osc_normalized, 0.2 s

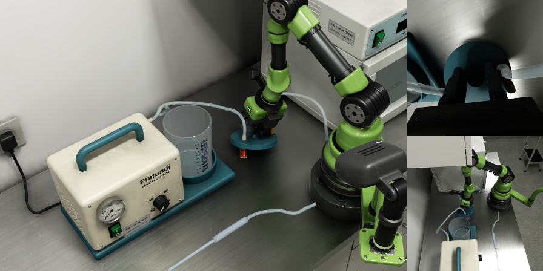R 235 -133 57, 31 -5 -95, -79 -57 -23, 34. Camera 161 897 1048, 14 -70 -70, -99 -15 -4

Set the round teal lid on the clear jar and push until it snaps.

[0.000, 0.000, 0.000, 0.000, 0.000, 0.000, 1.00]
